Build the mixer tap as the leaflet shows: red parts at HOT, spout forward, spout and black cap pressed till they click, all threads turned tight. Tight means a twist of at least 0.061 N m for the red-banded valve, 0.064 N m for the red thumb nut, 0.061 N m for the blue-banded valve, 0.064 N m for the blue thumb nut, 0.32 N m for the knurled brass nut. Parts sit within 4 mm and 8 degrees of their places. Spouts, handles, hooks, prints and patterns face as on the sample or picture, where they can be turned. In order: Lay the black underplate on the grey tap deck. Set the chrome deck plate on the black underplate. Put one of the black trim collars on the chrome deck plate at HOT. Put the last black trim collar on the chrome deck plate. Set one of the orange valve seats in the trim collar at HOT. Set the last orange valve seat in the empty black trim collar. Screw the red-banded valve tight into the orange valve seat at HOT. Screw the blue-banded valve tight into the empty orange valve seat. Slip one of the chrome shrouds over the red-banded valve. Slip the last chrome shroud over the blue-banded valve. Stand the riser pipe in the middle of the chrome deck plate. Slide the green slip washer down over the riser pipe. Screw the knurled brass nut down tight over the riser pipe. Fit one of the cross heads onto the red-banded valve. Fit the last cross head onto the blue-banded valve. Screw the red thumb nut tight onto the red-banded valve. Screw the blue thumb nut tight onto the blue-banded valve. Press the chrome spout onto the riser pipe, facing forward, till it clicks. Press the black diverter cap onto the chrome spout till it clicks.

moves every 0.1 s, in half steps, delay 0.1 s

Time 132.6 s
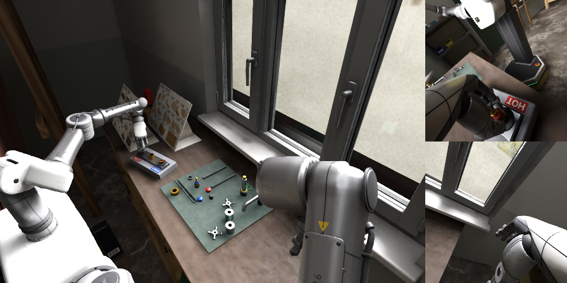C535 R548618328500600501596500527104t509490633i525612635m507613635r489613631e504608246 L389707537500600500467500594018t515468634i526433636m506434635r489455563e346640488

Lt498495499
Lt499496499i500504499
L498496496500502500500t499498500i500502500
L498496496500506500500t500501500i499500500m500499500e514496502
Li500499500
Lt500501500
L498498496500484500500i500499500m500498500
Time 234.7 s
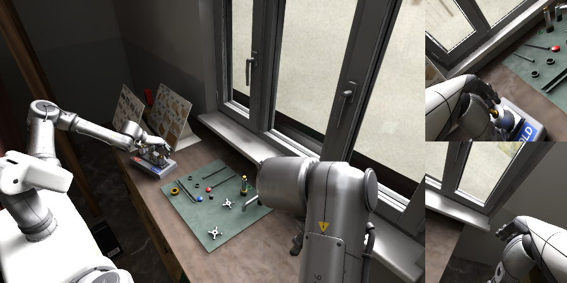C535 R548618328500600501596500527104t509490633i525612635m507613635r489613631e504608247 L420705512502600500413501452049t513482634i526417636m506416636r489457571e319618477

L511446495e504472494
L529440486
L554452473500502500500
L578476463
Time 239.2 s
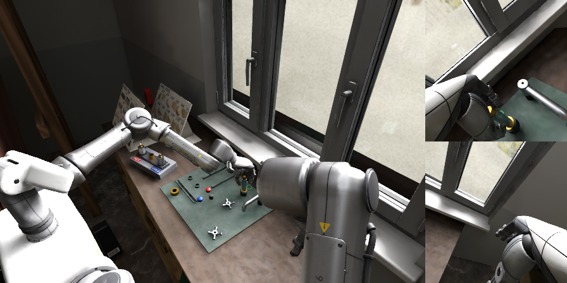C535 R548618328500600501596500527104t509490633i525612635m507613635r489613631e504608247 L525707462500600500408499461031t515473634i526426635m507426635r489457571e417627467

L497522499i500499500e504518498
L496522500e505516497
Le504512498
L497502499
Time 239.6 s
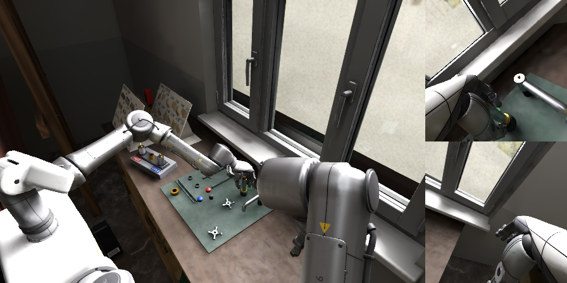C535 R548618328500600501596500527104t509490633i525612635m507613635r489613631e504608247 L525711462500600500408500461032t515474634i525425635m507425635r489457572e418630467

hold
hold
Lt500498500i500501500m500501500
Lt501495500i500505500m500505500
Lt501495500
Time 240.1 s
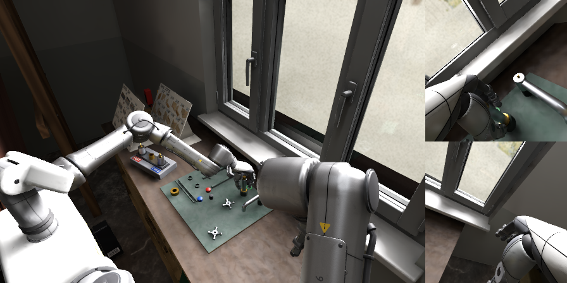C535 R548618328500600501596500527104t509490633i525612635m507613635r489613631e504608247 L525712462500600500408500461029t515472634i526426635m507426635r489457572e418630467

Lt501495500i500505500m500505500
Lt501496500i500505500m500505500
Lt501496500i500505500m500505500
Lt501496500i500505500m500505500
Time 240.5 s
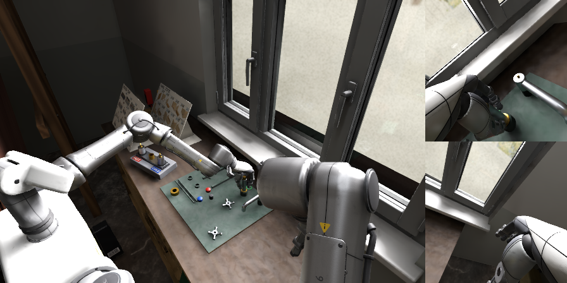C535 R548618328500600501596500527104t509490633i525612635m507613635r489613631e504608247 L525712462500600500408500461017t516466634i526433635m507433635r489457572e418630467

Lt501496500i500505500m500505500
Lt500501500i500505500m500500499
Lt500498499i500501499m500501499
Lt501491498i499502499m500504499r500500499
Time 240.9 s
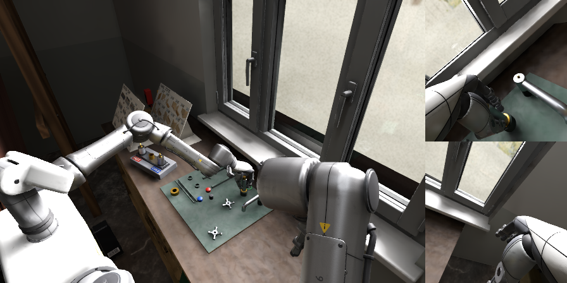C535 R548618328500600501596500527104t509490633i525612635m507613635r489613631e504608247 L525711462500600500408500461014t516466634i526437635m507434635r489457571e418630467

Lt501487496i499503498m500506498r500500497
Lt501488497
Lt501489497i499505499r500500497
Lt501490497i499505499r500500497
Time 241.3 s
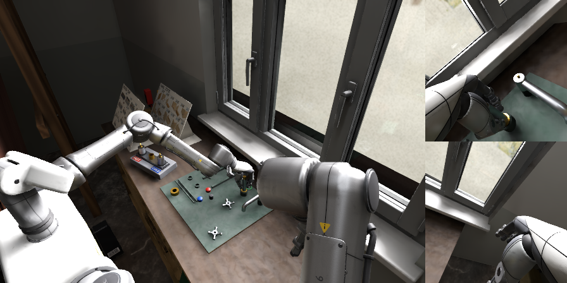C535 R548618328500600501596500527104t509490633i525612635m507613635r489613631e504608247 L525711462500600500408500461012t516464634i526436635m507435635r489457568e418630467

Lt501490497r500500497
hold
L498496501t501490497r500499497
L498488501
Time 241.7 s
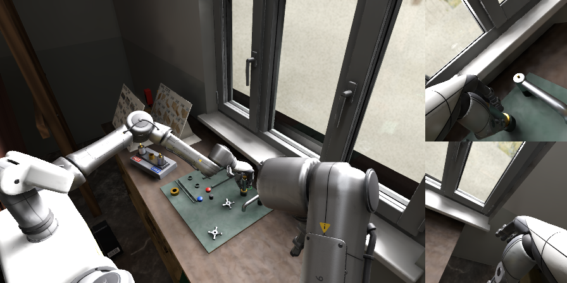C535 R548618328500600501596500527104t509490633i525612635m507613635r489613631e504608247 L525711462500600500408500461012t516464634i526437635m507435635r489456564e418630467

L497474499
L496458500t501490497r500499497
L490448503
L467448514500498500500e473464513
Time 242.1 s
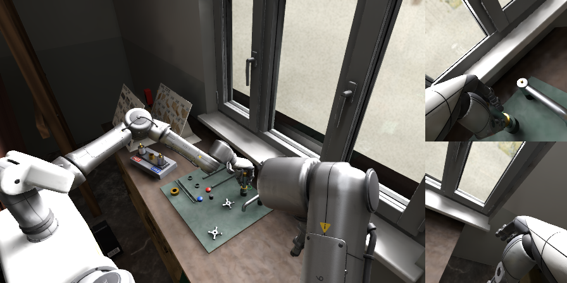C535 R548618328500600501596500527104t509490633i525612635m507613635r489613631e504608247 L524704462500600500408500461012t516464634i526437635m507435635r489455561e416625468

L439456530500496500500t501489497r500498499e447462529
L419466543500494500500t501487496i499506498m499507497e431466537
L410476547500492500500t501486496e423476538
L407480546498492501500t501485496i499507498e421480535
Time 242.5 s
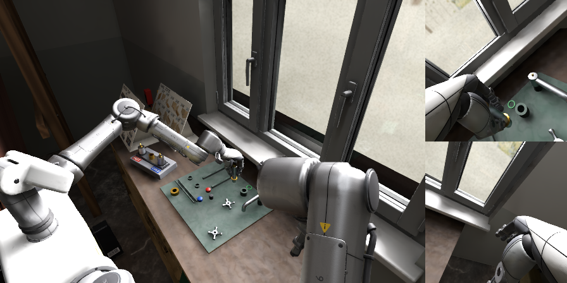C535 R548618328500600501596500527104t509490633i525612635m507613635r489613631e504608246 L506696472501600500410501456012t516464634i526437635m506435635r489453560e401618475

L405482547498492501500t501486496m500508497e417478530
L405482547498492501500t501486496
L405480547501494502500t501486496
L405482547501494502500t501486496
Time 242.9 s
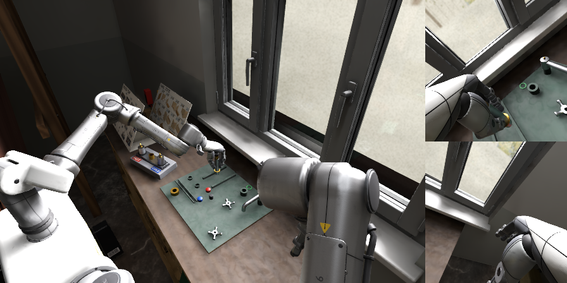C535 R548618328499600501596500527104t509490633i525612635m507613635r489613631e504608246 L489692480501600500412501452011t516464634i526437636m507435635r489453560e382614482

L408482548498492501500t501486496e416480511
L408482548498492501500t501486496
L407480546499492503500t501486496
L405480547499492503500t501486496
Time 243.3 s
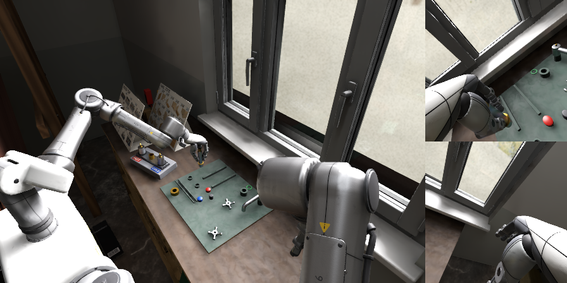C535 R548618328499600501596500527104t509490633i525612635m507613635r489613631e504608246 L467688492500600500415500447011t516464634i526437636m507435635r489453560e362610484

L407480546501492502500t501486496
L407482546500492500500t501486495e417490490
L408482548500492500500t501486495e421488486
L410480547501492502500t501486495
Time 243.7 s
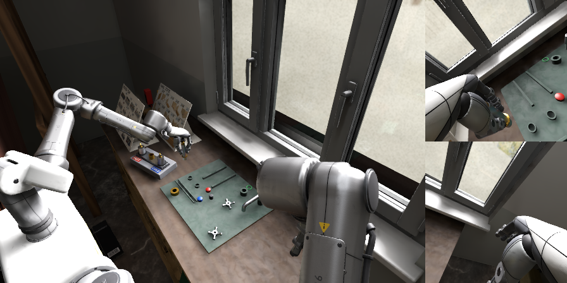C535 R548618328500600501596500527104t509490633i525612635m507613635r489613631e504608246 L449684501501600500418501442011t516464634i526437636m507435635r489453560e342608482

L407480546499492503500t501486496
L409480546498494501500t501486496
L409480546500494500500t500488496m500507497
L409480546501492502500t501486496
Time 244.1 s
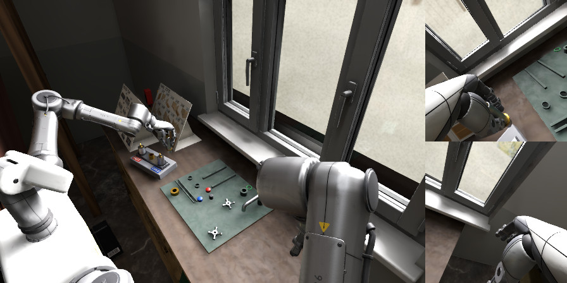C535 R548618328500600501596500527104t509490633i525612635m507613635r489613631e504608246 L430680512500600500422500438011t516464634i526437636m507435635r489453560e324609477

L409482546501492502500t501486496
L411494545500492500500t501486496
L416512542500492500500t500487496i499506498
L434542533t500490497i499504498m499506498
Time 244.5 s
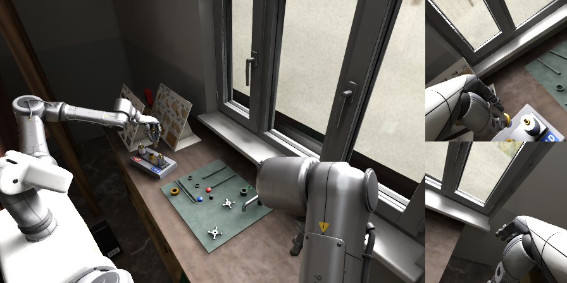C535 R547618328500600501596500527104t509490633i525612635m507613635r489613631e504608247 L409681522500600500426500433011t516464634i526437636m507435635r489453560e311611471

L457566521501496502500t500490497e493510499
L477564512t500489497i498505498
L490546503t500489497
L495524498500500500500t500490497
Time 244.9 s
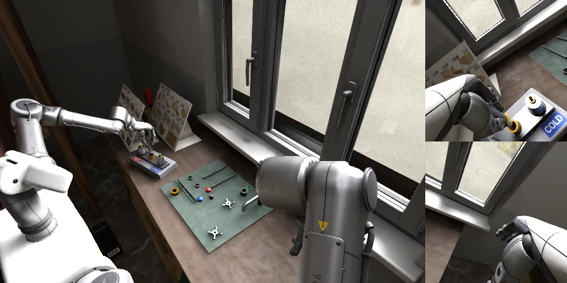C535 R548618328500600501596500527104t509490633i525612635m507613635r489613631e504608247 L404693525500600500427500432012t516464634i525437635m506435636r489453560e310613471

Lt500490497i499505498
Lt500490497
Lt500490497
Lt500490497
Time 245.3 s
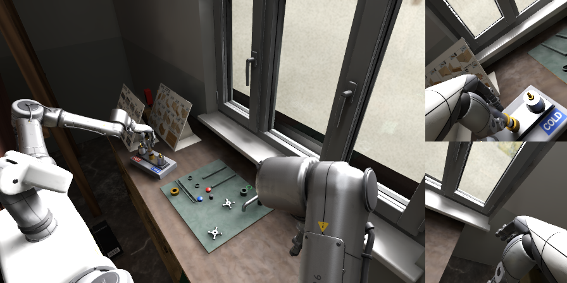C535 R548618328500600501596500527104t509490633i525612635m507613635r489613631e504608247 L404694525500600500427500432012t516464634i525437635m506435636r489453560e310613471

Lt500490497
L501498497t500490497
Lt499490497
Lt499490497i500504499
Lt499490497
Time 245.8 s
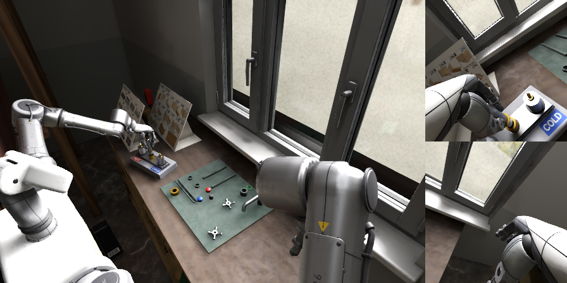C535 R548618328500600501596500527104t509490633i525612635m507613635r489613631e504608247 L404694525500600500427500432012t516464634i525437635m506435636r489453560e310613471

Lt499490497
Lt499490497
L499500498t499490497
L499504498502500499500t499490497
L499508498504500500500t499489497i499505499
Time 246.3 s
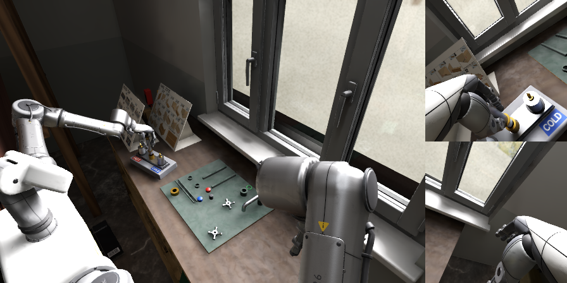C535 R548618328500600501596500527104t509490633i525612635m507613635r489613631e504608247 L404694525500600500427500432012t516464634i526437635m506435636r489453560e310614471

L498510496504500500500t499489497
L498508496504500498500t499489497m500506497
L496506497t499489497
L497506499t499489497
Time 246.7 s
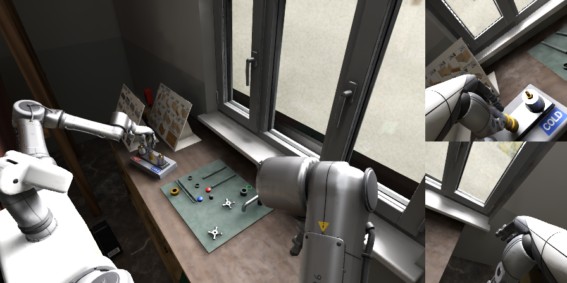C535 R548618328500600501596500527104t509490633i525612635m507613635r489613631e504608247 L404696524500600503427502432012t516464634i526437636m506435636r489453560e310615471

L499508498t499489496
L499508498t499489496
L499510498t499489497
L499510498t499490498
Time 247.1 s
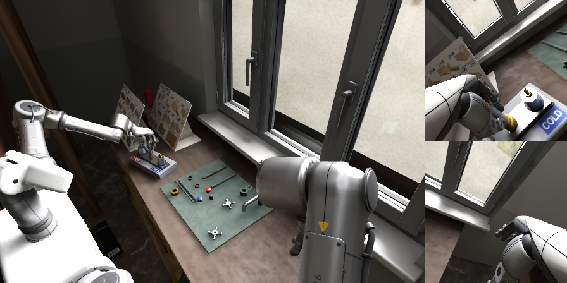C535 R548618328500600501596500527104t509490633i525612635m507613635r489613631e504608247 L404699524500600503427502432012t516464634i526437636m506435635r489453560e310615472

L499508498t499490498
L499508498t499490497
Lt499490497
L497500499t499490497
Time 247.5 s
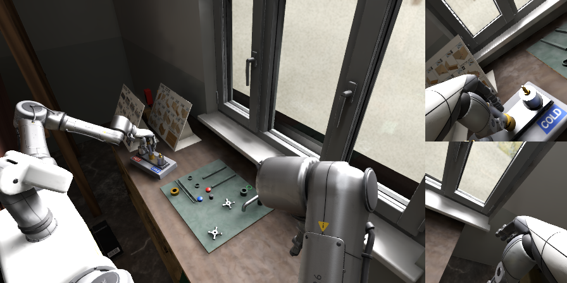C535 R548618328500600501596500527104t509490633i525612635m507613635r489613631e504608247 L404701524500600503427502432012t516464634i526437635m506435635r489453560e311616472

Lt499490497
Lt499490497
Lt499493498i499503499m500504499
Lt500498500i500501500m500501500
Lt500501500i500499500m500499500
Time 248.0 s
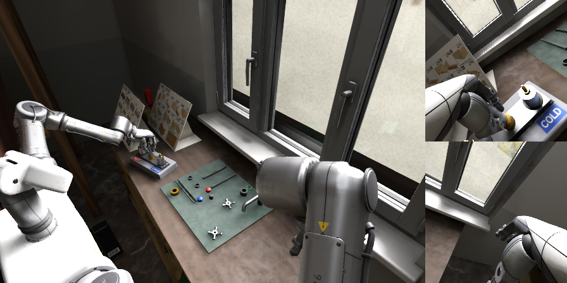C535 R548618328500600501596500527104t509490633i525612635m507613635r489613631e504608247 L404701524500600503427502432013t516465635i526437636m506435636r489453560e311616472

hold
Lt500501500i500499500
Li500499500m500499500
Lt500503500i500496500m500496500
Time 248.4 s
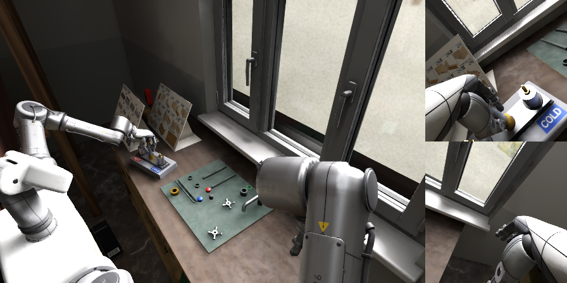C535 R548618328500600501596500527104t509490633i525612635m507613635r489613631e504608247 L404701524500600503427502432015t516466635i526436636m506434636r489453560e311616472

Lt499506500i500492500m500493500r500502503
Lt499507500i500490500m500492500r500501505
Lr500501506
Lr500501506
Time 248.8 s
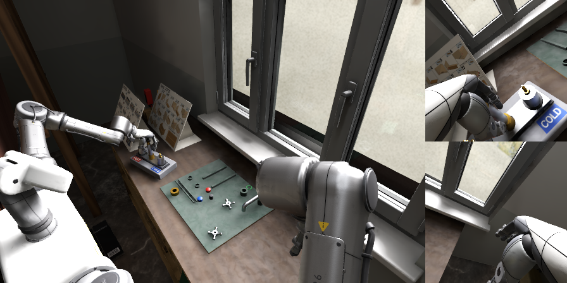C535 R548618328500600501596500527104t509490633i525612635m507613635r489613631e504608247 L404701524500600503427502432031t515473635i526426636m506425636r489454565e311616472

Lr500501505
Li499500500r500502504
hold
hold
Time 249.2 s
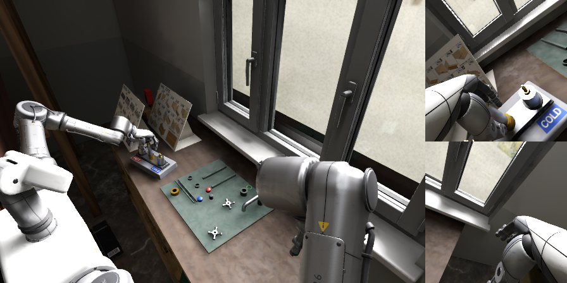C535 R548618328500600501596500527104t509490633i525612635m507613635r489613631e504608247 L404701524500600503427502432033t514474635i525425636m506425636r489457571e311616472

hold
L499492498
L499474498
L499456498
L499444498
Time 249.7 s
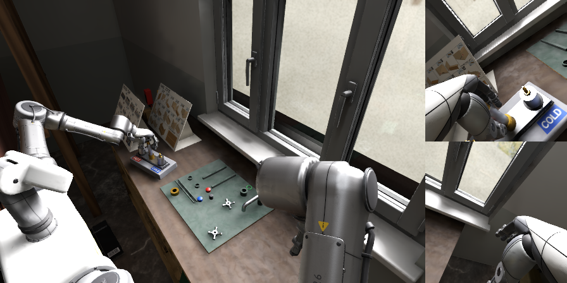C535 R548618328500600501596500527104t509490633i525612635m507613635r489613631e504608247 L404696524501600503427502432033t514474635i525425636m506424636r489457571e309615471

L497440499
L494438505
L491440509498500501500
L485450514
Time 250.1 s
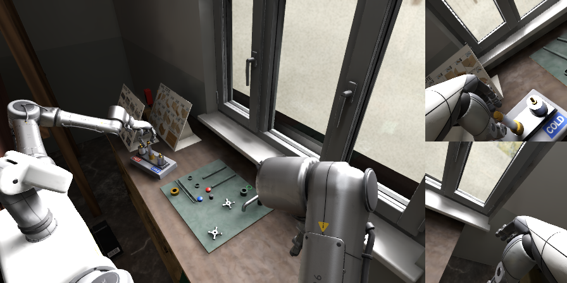C535 R548618328500600501596500527104t509490633i525612635m507613635r489613631e504608247 L403683525500600502427502432033t514474635i525425636m506424636r489457571e307612468

L483464515498500501500
L489480510
hold
hold
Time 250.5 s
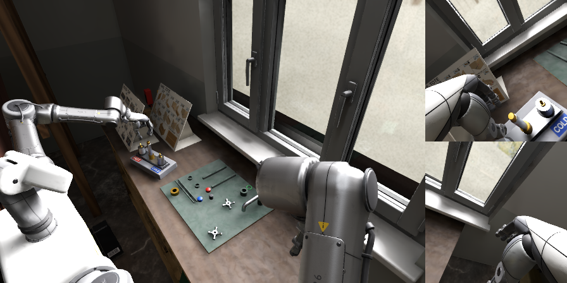C535 R547618328500600501596500527104t509490633i525612635m507613635r489613631e504608247 L401678528500600502427501432033t514474635i525425636m506424636r489457571e306612468

hold
Lt500501500i500497501m500501499
Lt498510501i498488502m499512491
Lt496522501i496475501m499526472
Lt495531499i493470499m500525458
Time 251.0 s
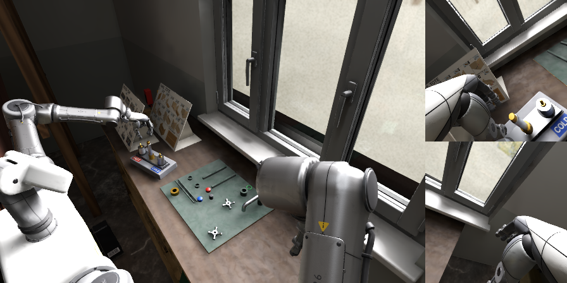C535 R548618328500600501596500527104t509490633i525612635m507613635r489613631e504608247 L401678528500600502427501432038t513480635i524417637m506433630r489457571e306612468

Lt496526497i494476497m501512460
Li495488497m501503477
Lm501502491
Lm500501495
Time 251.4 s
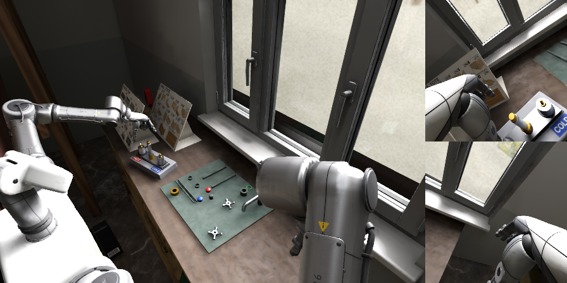C535 R548618328500600501596500527104t509490633i525612635m507613635r489613631e504608247 L401678528500600502427501432071t509509633i517390635m506452585r489457571e306612468

Lt500499501i500499500m500500496
L512502492500502500500t501494501i500502500
L532508484500508500500t502490501i500506500e527488513
L557514476500512500500t502490500i500509500e543488523
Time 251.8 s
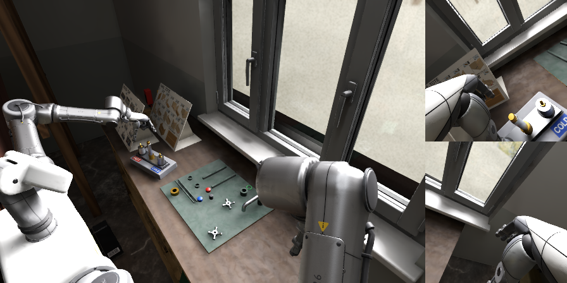C535 R547617328500600501596500527104t509490633i525612635m507613635r489613631e504608247 L403679527500600502426501433068t509507634i516393636m506453580r489457571e308611469

L579516470500516500500i500509500
L588522465500518500500t501496499i500510498
L593522462499518498500t501494499i500510494
L592522461499518498500t502491496i500510491
